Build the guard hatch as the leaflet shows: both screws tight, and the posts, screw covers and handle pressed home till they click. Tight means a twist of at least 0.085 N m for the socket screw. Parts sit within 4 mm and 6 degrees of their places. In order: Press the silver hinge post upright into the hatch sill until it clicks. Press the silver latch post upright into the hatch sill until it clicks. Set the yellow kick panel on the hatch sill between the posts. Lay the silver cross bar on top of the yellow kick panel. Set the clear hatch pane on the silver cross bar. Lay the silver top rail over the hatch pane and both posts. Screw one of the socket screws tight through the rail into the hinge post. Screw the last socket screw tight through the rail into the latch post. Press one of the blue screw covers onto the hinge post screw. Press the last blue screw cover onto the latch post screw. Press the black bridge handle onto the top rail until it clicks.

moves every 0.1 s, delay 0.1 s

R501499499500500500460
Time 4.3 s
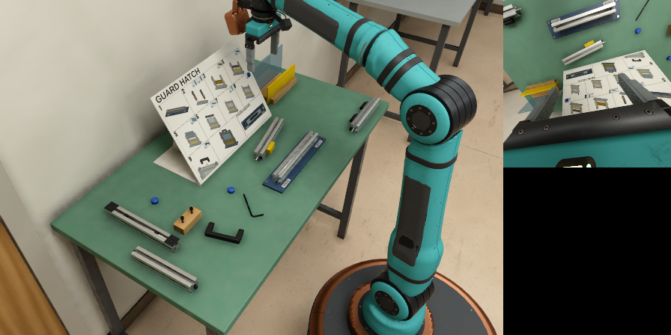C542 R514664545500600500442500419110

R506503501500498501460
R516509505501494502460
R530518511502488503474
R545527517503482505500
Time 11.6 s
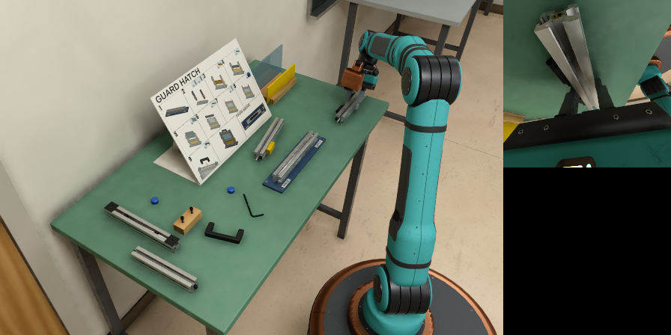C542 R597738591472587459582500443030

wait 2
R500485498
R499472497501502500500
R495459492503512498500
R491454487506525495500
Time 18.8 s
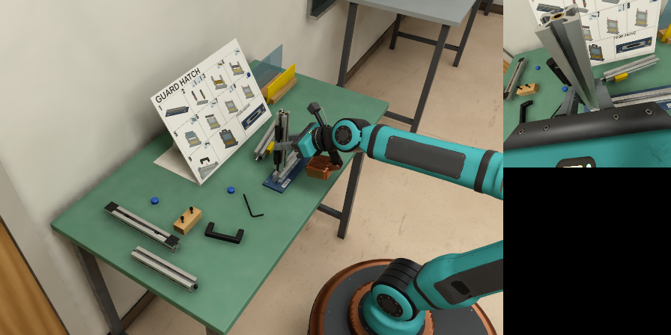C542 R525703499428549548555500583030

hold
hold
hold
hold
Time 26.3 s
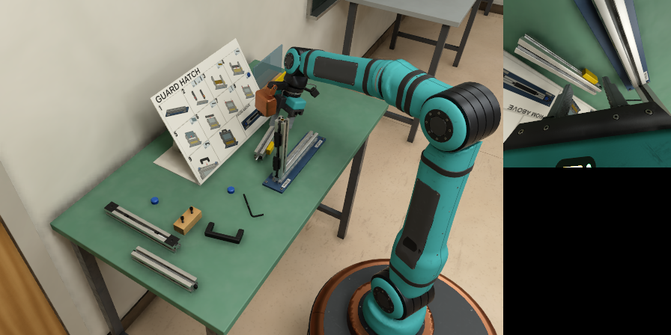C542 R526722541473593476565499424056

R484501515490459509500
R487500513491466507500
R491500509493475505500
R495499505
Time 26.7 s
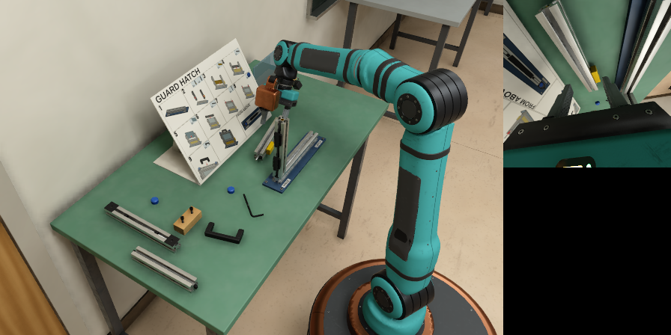C542 R522723545478588458589500454056

hold
hold
hold
hold
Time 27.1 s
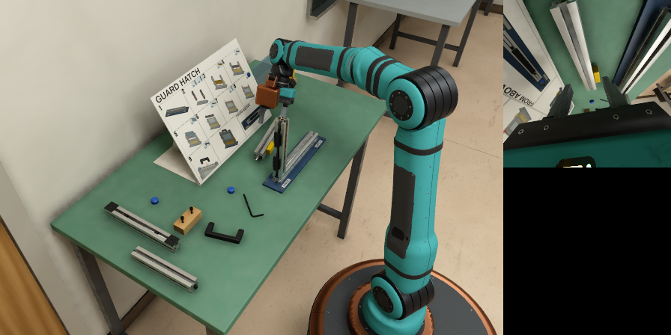C542 R521723546479587455591501460056

hold
hold
hold
R500498498
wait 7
R500509499
R500520499500499500500
R500532499
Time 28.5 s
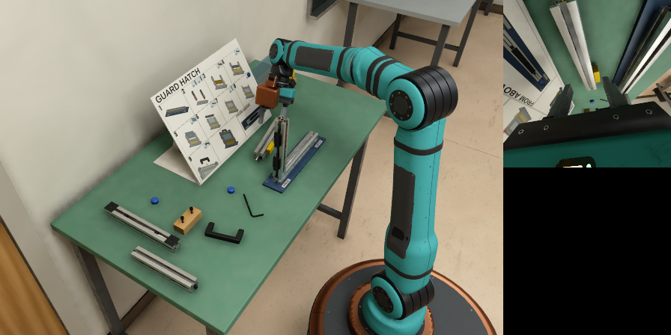C542 R521724546479587455591501459056

R500536499
R500533499
R500526498
R500516498
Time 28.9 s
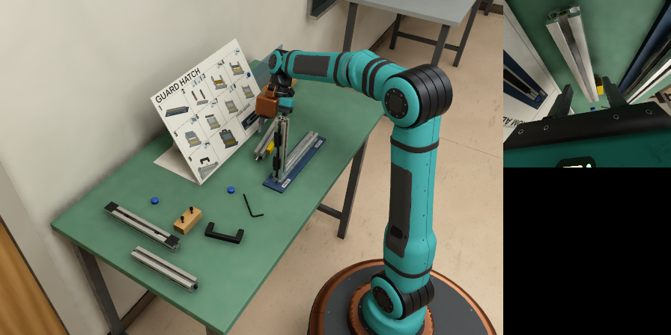C542 R521735546480587454592500460056

hold
hold
R501500499500500500460
R501499499500500500460
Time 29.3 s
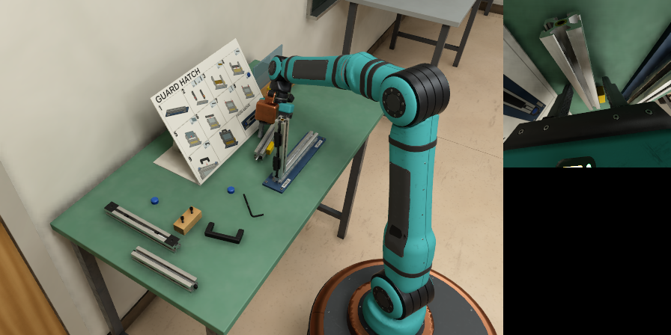C542 R521738546480587454592500460056

R501499499500500500460
R500499499500500500468
hold
hold
R501486499
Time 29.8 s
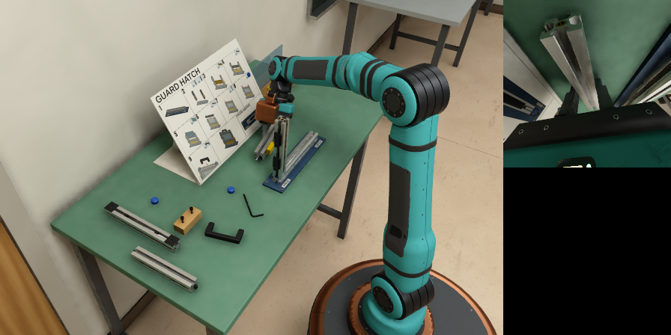C542 R521738546480587454592500460030

R502473499501502499500
R504463499504513498500
R506461499507525496500
R507467499510537494500
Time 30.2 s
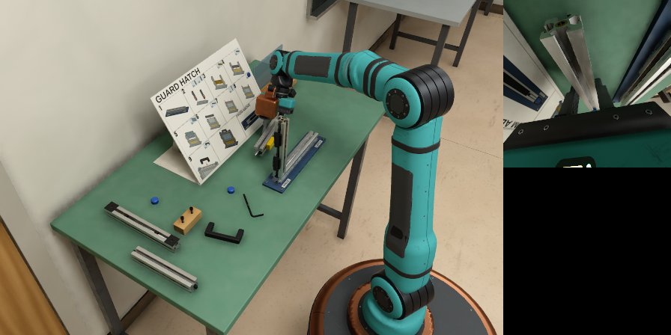C542 R522730546477588459587500451030

R508474500511543492500
R508480501511546490500
R510483501510547488500
R511484500508547487500
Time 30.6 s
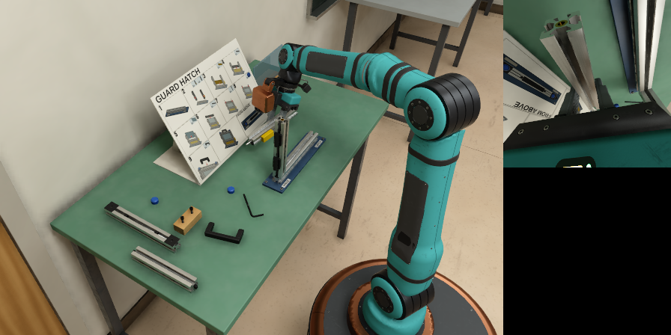C542 R524723546473594481556499417030

R513484499507546487500
R515484498505546486500
R516483497503546486500
R517482496501547485500
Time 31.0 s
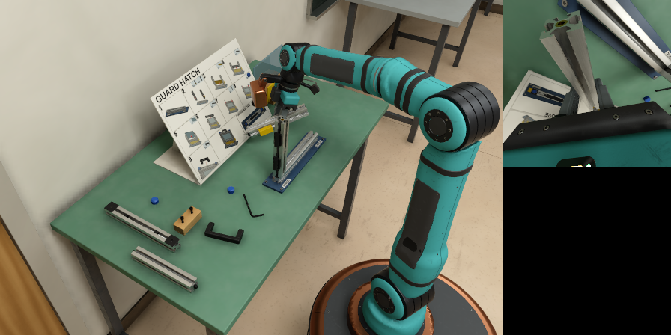C542 R528719546482598497510499400030

R518482496500548485500
R518482495497548485500
R517483495495548485500
R517483494493548486500
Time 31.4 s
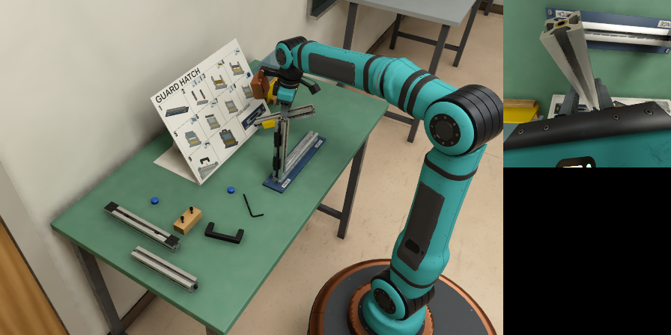C542 R534714545498600500460499408030

R516484494492548486500
R515484492490548488500
R514484492488548489500
R514484492487548491500
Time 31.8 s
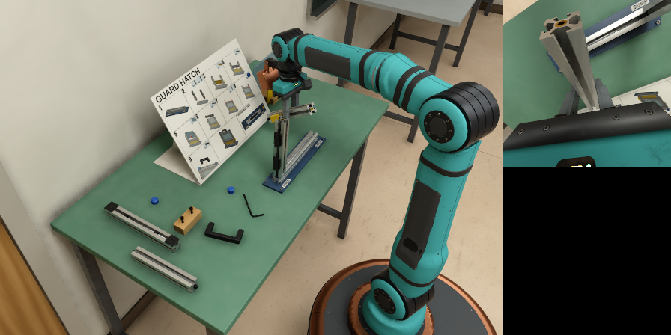C542 R538709543508599488420499440030

R512484492485548493500
R511485492485547495500
R510485493485546496500
R509485493485546498500
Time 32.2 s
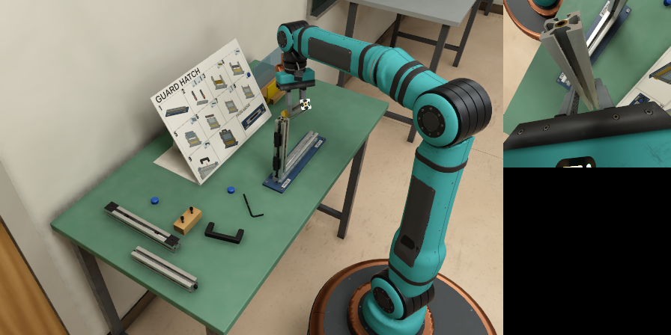C542 R542705541503595470401499487030

R509485494484546500500
R509485494484547503500
R509486494485547505500
R509486495486548507500
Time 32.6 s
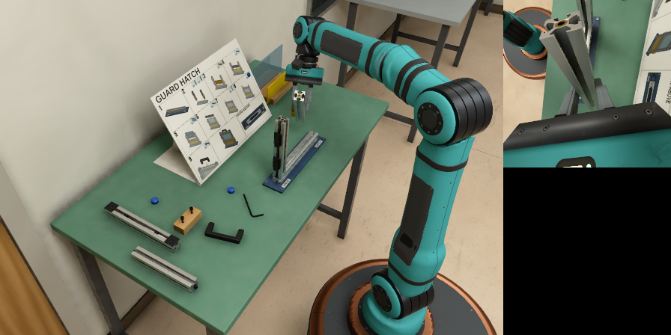C542 R544701539483589458407499536030

R508487496487548508500
R509488497487548510500
R510489498489548511500
R512490499491548513500
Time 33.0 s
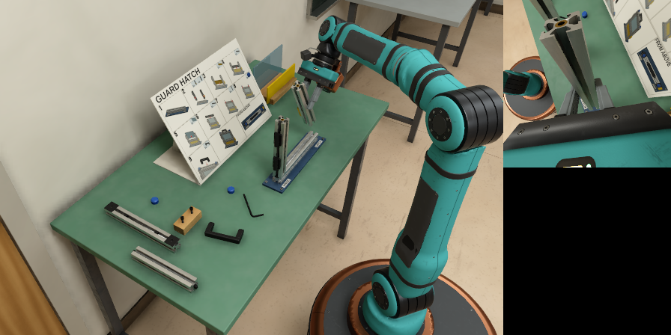C542 R547698538454580462436499577030

R514491500493548514500
R516492501495548515500
R518494501496548515500
R520495501498548515500
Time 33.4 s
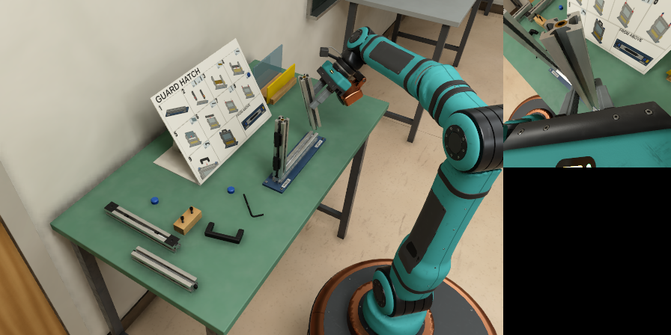C542 R551696539429569488482499598030

R522496502500548515500
R524497502502547515500
R525498502504545514500
R523498501504538511500
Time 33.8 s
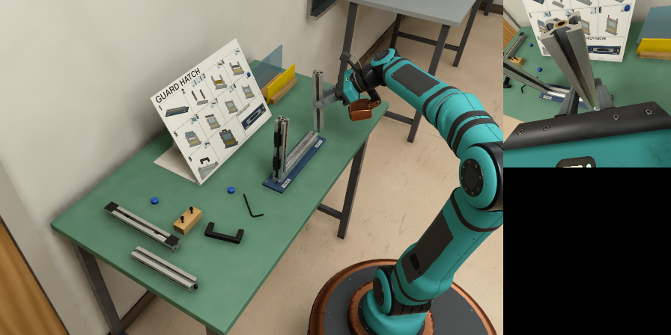C542 R557695540422557526531500595030

R520498500504529508500
R514499500503518504500
R508499500502510502500
hold
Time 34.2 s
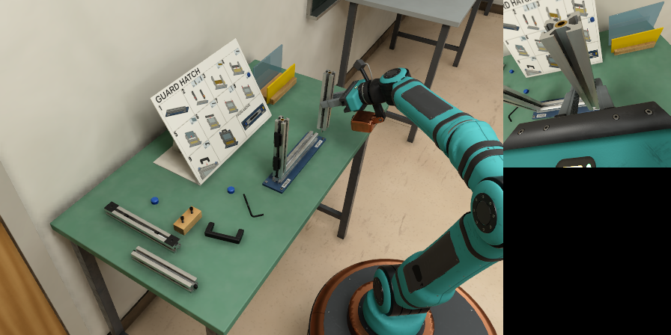C542 R562695540427550547554500584030

hold
hold
hold
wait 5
R491500506
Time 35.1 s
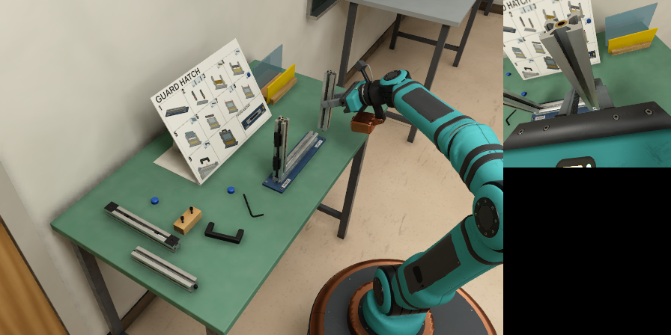C542 R562695540428550548555500583030

R481502512
R478509515
R481516513501500500500
R488518507
